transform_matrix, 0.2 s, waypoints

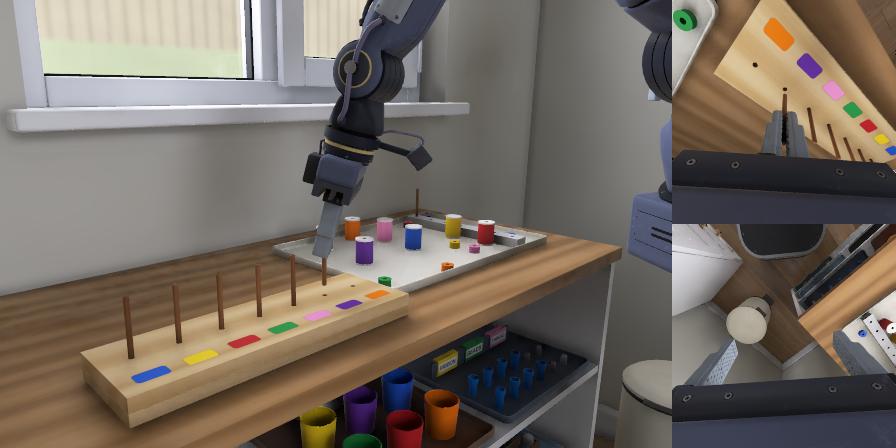R 377 -10 292, 0 0 -100, 0 100 0, 110. L 151 629 99, 6 25 -97, -97 24 0, 5. Base. Camera -527 665 289, 97 -8 -23, -8 -100 0
right matrix: -1.000 0.000 -0.002 0.377 0.000 1.000 -0.002 -0.010 0.002 -0.002 -1.000 0.292; gripper: 0.110
left matrix: -0.232 -0.971 0.059 0.151 -0.938 0.239 0.250 0.629 -0.257 0.002 -0.966 0.099; gripper: 0.005
base: 0.000 0.000 0.000

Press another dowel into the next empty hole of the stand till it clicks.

right matrix: -1.000 0.000 -0.002 0.377 0.000 1.000 -0.001 -0.010 0.002 -0.001 -1.000 0.292
left matrix: -0.232 -0.971 0.059 0.151 -0.938 0.239 0.250 0.629 -0.257 0.002 -0.966 0.095; gripper: 0.000
